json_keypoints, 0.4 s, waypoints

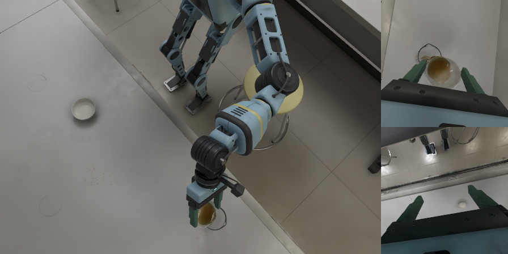R 297 40 1311, 0 0 -100, 0 100 0, 110. L 592 676 1053, 38 48 -79, 92 -7 40, 84. Camera 701 660 1919, -26 -22 -94, -75 66 6
{"right": {"points": [296.3, 39.7, 1431.0, 296.5, -25.4, 1311.0, 296.5, 104.6, 1311.0]}, "left": {"points": [546.0, 618.5, 1147.7, 639.3, 671.8, 1073.1, 544.1, 679.5, 1032.0]}}

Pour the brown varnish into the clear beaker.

{"right": {"points": [296.3, 39.6, 1431.0, 296.4, -25.4, 1311.1, 296.4, 104.6, 1311.0]}, "left": {"points": [543.7, 632.9, 1152.0, 634.7, 686.6, 1076.9, 548.8, 677.9, 1030.5]}}
